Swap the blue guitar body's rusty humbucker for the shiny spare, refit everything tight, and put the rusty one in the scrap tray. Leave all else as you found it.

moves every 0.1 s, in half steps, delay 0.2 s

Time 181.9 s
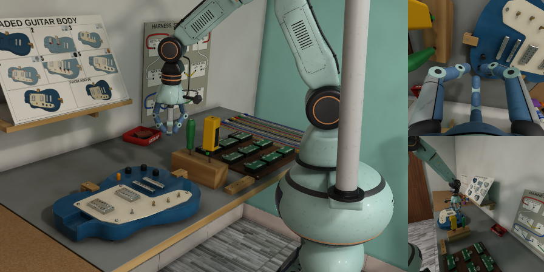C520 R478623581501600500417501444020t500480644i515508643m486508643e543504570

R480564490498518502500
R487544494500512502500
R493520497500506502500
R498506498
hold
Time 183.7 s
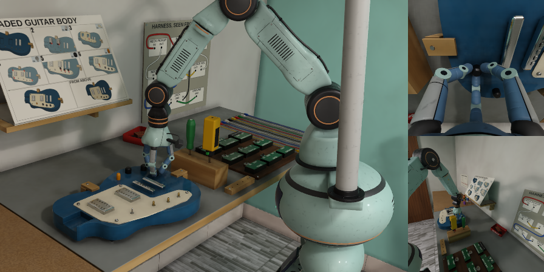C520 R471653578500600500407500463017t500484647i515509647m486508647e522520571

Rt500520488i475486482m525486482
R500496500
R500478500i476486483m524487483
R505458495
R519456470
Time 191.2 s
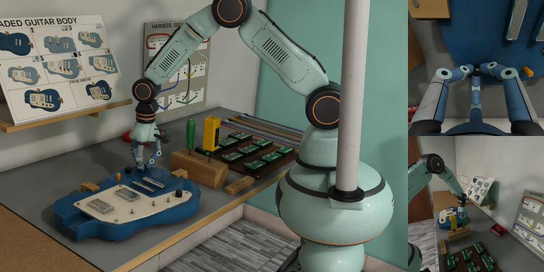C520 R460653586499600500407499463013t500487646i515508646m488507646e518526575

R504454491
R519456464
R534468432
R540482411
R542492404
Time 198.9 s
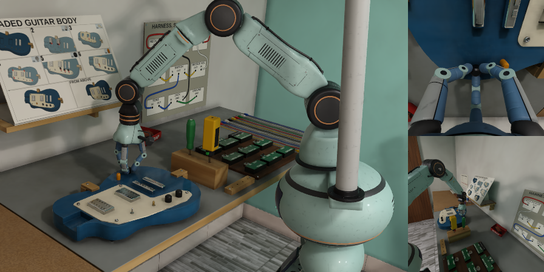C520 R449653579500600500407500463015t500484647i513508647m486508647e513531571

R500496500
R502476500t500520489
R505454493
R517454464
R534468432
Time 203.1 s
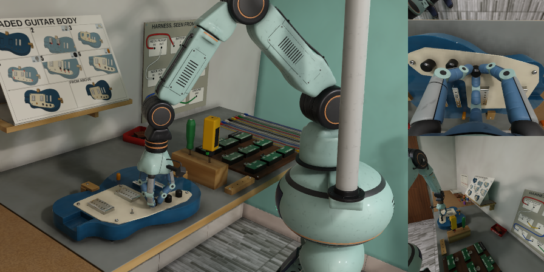C520 R474653529500600499407500463013t500485645i512507646m487507645e523520547

hold
hold
R500502500t500514494i483490490m517490490
R500500500t500501500i499500500m501500500
R500498500t500498500i502501500m498501500
R500492500t500496499i503502499m497502499
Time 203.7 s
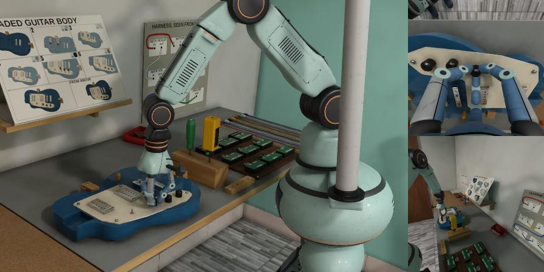C520 R474652529500600499407500463014t500485646i513507646m487507646e524520547

R496470503i502501499m498501499
R492452510
R471460538i502501501m498501501
R448482565t500499501i502501501
R434496578i502501501m498501501
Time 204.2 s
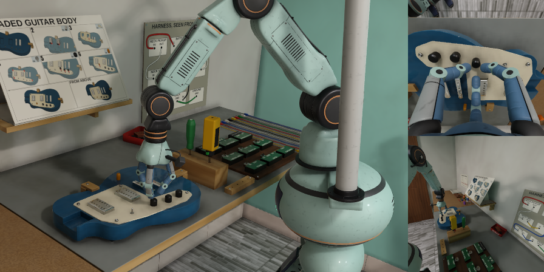C520 R473645531500600499407500463022t500480645i516509646m484509645e527517548

R432500581t500499501
R433500583502502502500
R435500582
R439500575
R444500566
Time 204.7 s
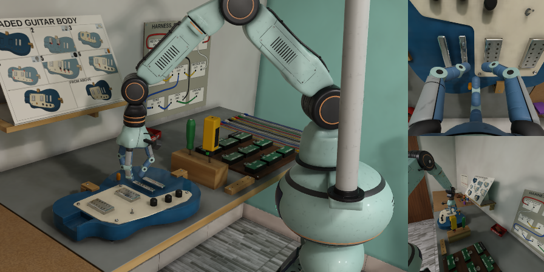C520 R455644552500600500407500463025t500479647i518510647m482510646e520522557

R459502549
R474502534
R487500517
hold
hold
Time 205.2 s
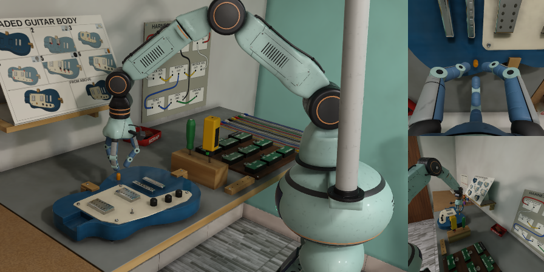C520 R444644566500600500407500463025t500479647i518510647m482510646e514529565

hold
hold
R500520500t500505500i496497500m504498500
R500540498
R500542498t500505500i495497500m504498500
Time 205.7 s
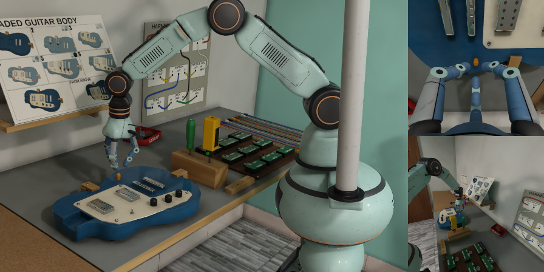C520 R444644566500600500407500463025t500479647i518510647m482510646e514530565

R500532500t500505500i495498500m504498500
R502518500t500505500i495498500m504498500
Rt500505500i495497500m504497500
R500500500500498500500i497498500m502499500
Rt500504497i494496496m506497496
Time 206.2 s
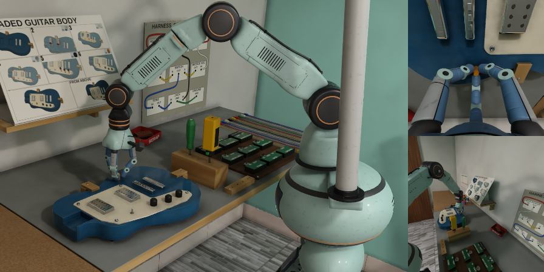C520 R444653566500600500407500464010t500488647i511506647m488507647e511534565

R500502500t500508495i488493492m512493493
Rt500511493i485491489m515491490
hold
R500496500i486493491
R500476500m514492492
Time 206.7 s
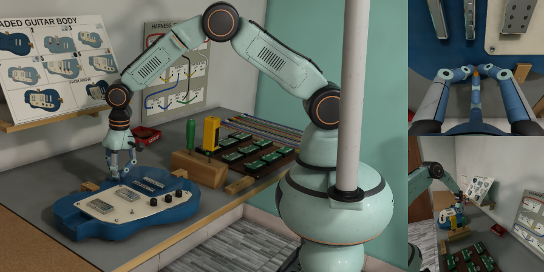C520 R444653566500600500407500463007t500489646i509505646m489506646e511534565

R503456493
R513456465
R524466434
R530480415
R533492408
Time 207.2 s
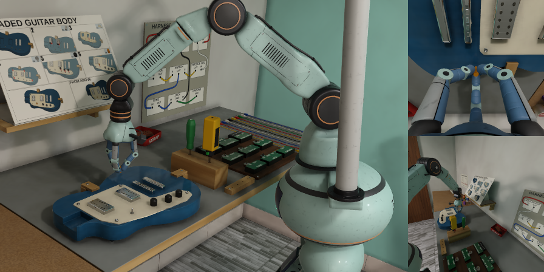C520 R446645561500600500407500463007t500489646i509505646m489506646e514529563

R534498406
R534498404
R532496406
R533496410
R529498421
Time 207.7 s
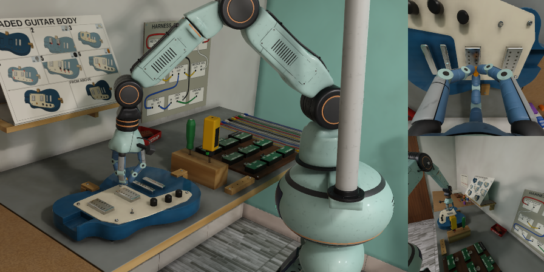C520 R455642533500600501407500463007t500489646i509505646m489506646e520523549

R524498434
R517498452
R512498469
R505500485
hold
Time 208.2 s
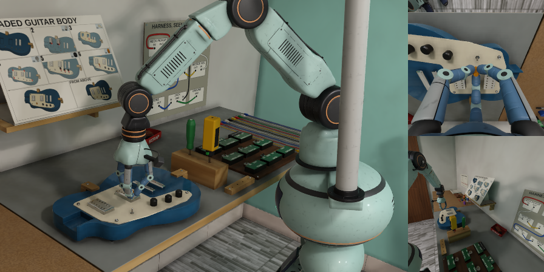C520 R461642517500600501407500463007t500489646i509505646m489506646e523522542

hold
hold
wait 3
R500514500
R500526502
R500528502
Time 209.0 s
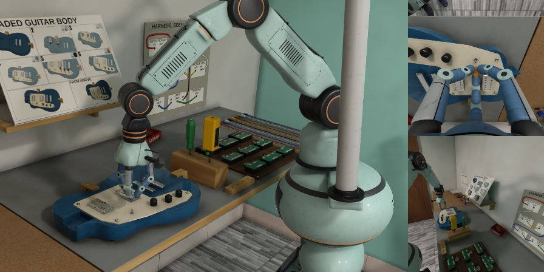C520 R461642516500600500407500463007t500489646i509505646m489506646e523522541

R500522500
R500512500
Rt500510495i486494492m514491491
hold
hold
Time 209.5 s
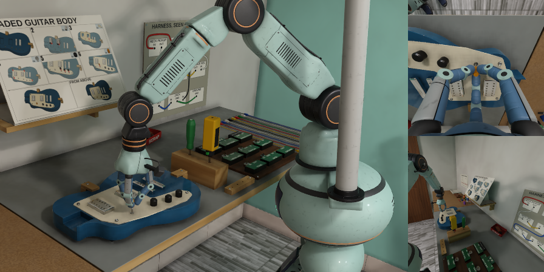C520 R462648517500600500407500463007t500489646i509505646m489506646e520525541

hold
R502508500
R502514500
hold
R500502500
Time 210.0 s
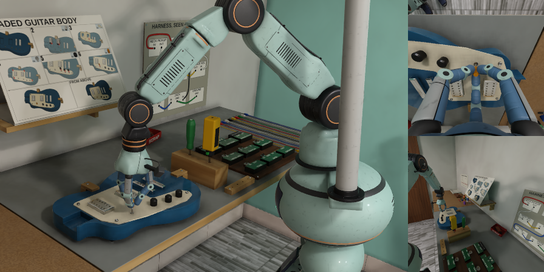C520 R462648517500600500407500463007t500489646i509506646m489506646e520525541

hold
hold
R500510500t500515492i481490487m520488486
R500518500t500516491i479489486m521488485
R500520500
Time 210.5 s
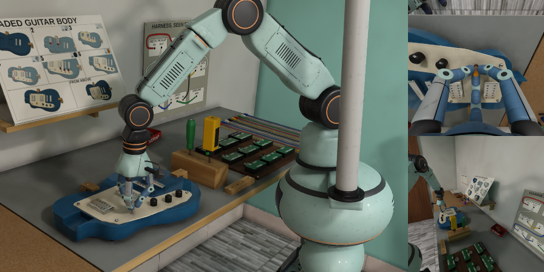C520 R462650516500600500407500463007t500489646i509505646m489506646e519526540

R500520500i480490487m521487485
R500518500
hold
R500506500
R500502500
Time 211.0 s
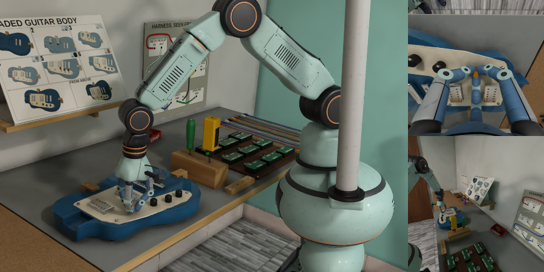C520 R462653516500600500407500463005t500489645i508505645m490506645e518528540

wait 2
R500502500t500508496i489495494m511493494
R500500500t500501500i499500500m501500500
R500498500t500498500i502501500m498501500
R500494500t500496500i503502500m497502500
R500474500t500489500i510506500m491505500
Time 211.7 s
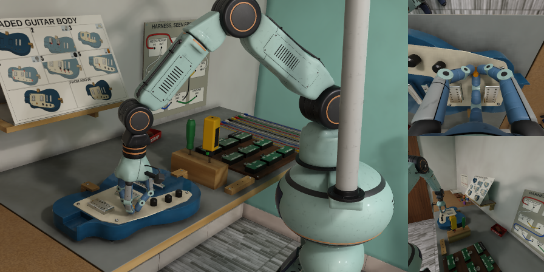C520 R462652516500600500407500463009t500488646i510506646m488507646e519527540

R500452500t500477500i522513500m480512500
R500430502t500469500i529517500m472516500
R500418500t500472500i526515500m476514500
R500420500i516509500m485508500
R500432500
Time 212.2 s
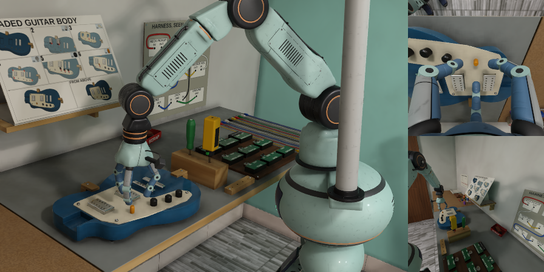C520 R462640517499600500407500463064t500459647i534520646m465520646e523522542

R500450500
R500466500
R500484500
R500496500
R500500500
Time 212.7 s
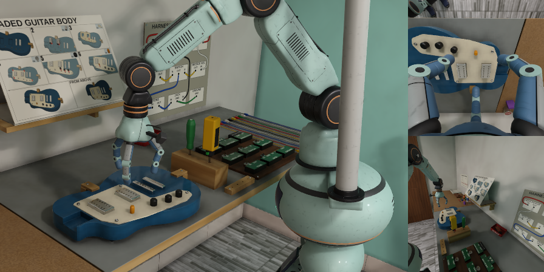C520 R462625516500600500407500463088t500448646i545526646m455526646e530515544

hold
hold
hold
hold
hold
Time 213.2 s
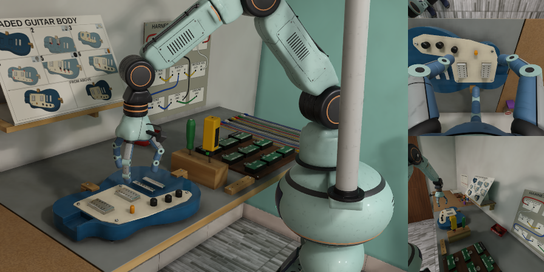C520 R462625516500600500407500463088t500448646i545526646m455526646e530515544

hold
hold
hold
hold
hold
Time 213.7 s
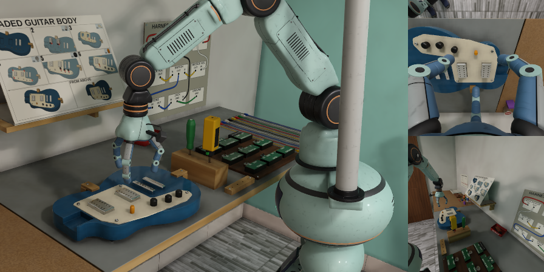C520 R462625516500600500407500463088t500448646i545526646m455526646e530515544

done
